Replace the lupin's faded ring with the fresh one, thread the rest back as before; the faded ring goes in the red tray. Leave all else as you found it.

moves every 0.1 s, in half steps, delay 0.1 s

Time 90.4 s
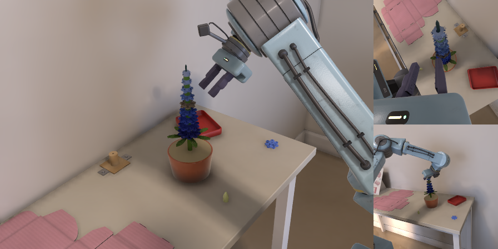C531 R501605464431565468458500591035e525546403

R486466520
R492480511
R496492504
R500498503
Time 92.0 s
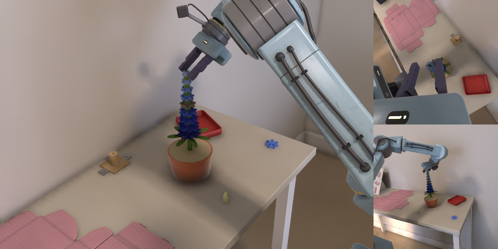C531 R491597464430564468458500591035e523547400

hold
hold
R500500500500500500492
hold
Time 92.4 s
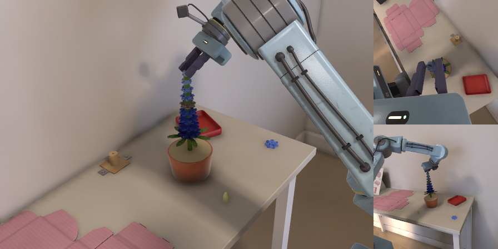C531 R491597464430564468458500591021e523547400

hold
R500500500500500500504
hold
hold
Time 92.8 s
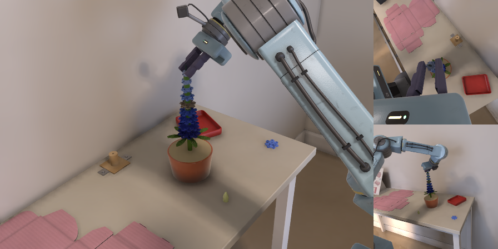C531 R491597464430564468458500591020e523547400

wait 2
R500486500
R500472500
R501462501e507492496
R504458501e510490498
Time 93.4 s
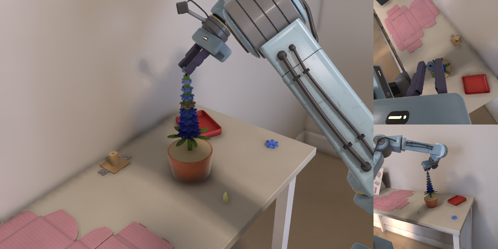C531 R491595464430564468458500591020e524546400

R524466509e523488508
R546482519e532488519
R550518515e522496518
R541550501
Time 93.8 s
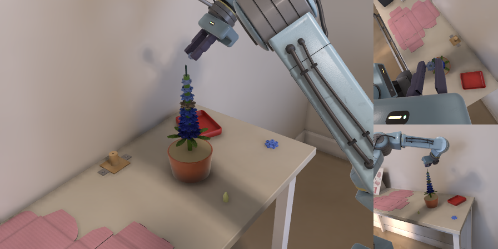C531 R496587467430564468459500591020e528543402

R529578481
R523592470
R519598463
R519598463e473520502
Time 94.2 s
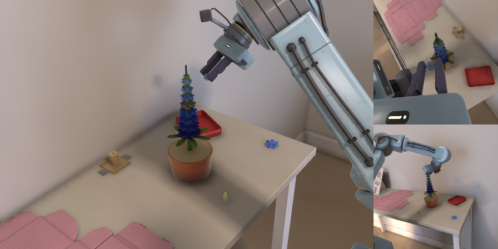C531 R503603463430564468458500591020e527544402

R520598461e472526506
R520598461e475530512
R520598464e478534517
R520598464e478540523
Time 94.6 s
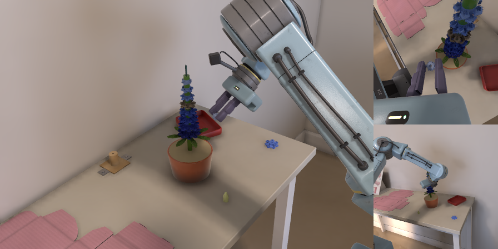C531 R508624455430564468459500591020e522549404

R520596464e478544523
R519596463e479548527
R516594469500500500500e481552532
R515592476e481560534
